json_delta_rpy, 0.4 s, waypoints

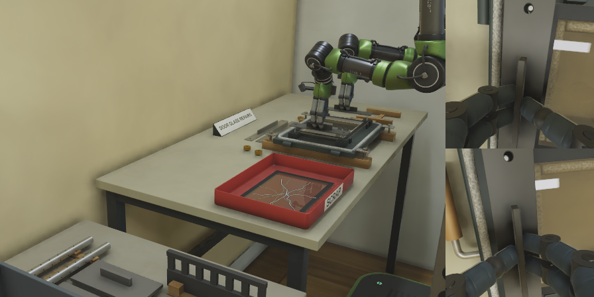R 366 -152 113, 0 11 -99, 0 99 11, 0, tips 0 -8 144, 12 8 146, -12 8 146. L 362 142 114, 0 11 -99, 0 -99 -11, 0, tips 0 7 144, 12 -9 146, -12 -9 146. Base. Camera -204 1729 578, 48 -81 -32, -86 -52 2

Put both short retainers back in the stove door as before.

{"right": {"position": {"x": 0.1, "y": 0.0, "z": -0.5}, "thumb": {"thumb_x": 0.0, "thumb_y": 29.0, "thumb_z": -18.0}, "index": {"index_x": 0.0, "index_y": -24.8, "index_z": -14.8}, "middle": {"middle_x": 0.0, "middle_y": -26.0, "middle_z": -16.0}}, "left": {"position": {"x": 1.1, "y": -0.8, "z": -0.8}, "thumb": {"thumb_x": 0.0, "thumb_y": -29.1, "thumb_z": -19.0}, "index": {"index_x": 0.0, "index_y": 26.7, "index_z": -15.2}, "middle": {"middle_x": 0.0, "middle_y": 27.9, "middle_z": -16.0}}, "base": {"forward": -0.1, "left": 0.1, "turn_left": 0.0}}
